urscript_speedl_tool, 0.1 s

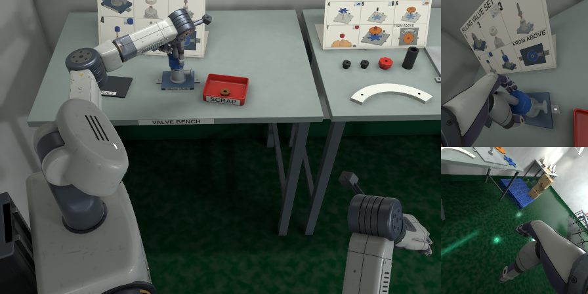R 348 809 456, 0 100 0, 93 0 36, 96, tips 15 -12 123, 21 106 124, 4 106 125, -13 107 122, -28 104 102. L -158 936 1286, 1 100 0, 51 -1 -86, 63, tips 15 -8 124, 24 -85 125, 6 -86 126, -10 -40 66, -22 -40 59. Base. Camera 1046, 0 74 67, 100 0 0

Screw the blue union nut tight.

speedl(in_tool([0.000, 0.000, 0.000, 0.00, 0.00, 0.00]), a=5) # right
rq_move(0) # right
set_thumb([0.000, 0.000, 0.000]) # right
set_index([0.000, 0.000, 0.000]) # right
set_middle([0.000, 0.000, 0.000]) # right
set_ring([0.000, 0.000, 0.000]) # right
set_little([0.000, 0.000, 0.000]) # right
speedl(in_tool([-0.006, 0.005, -0.006, 0.10, 0.07, -1.88]), a=5) # left
rq_move(87) # left
set_thumb([0.000, 0.000, 0.000]) # left
set_index([0.000, 0.000, 0.000]) # left
set_middle([0.000, 0.000, 0.000]) # left
set_ring([0.000, 0.000, 0.000]) # left
set_little([0.000, 0.000, 0.000]) # left
set_base([0.000, 0.000, 0.00])
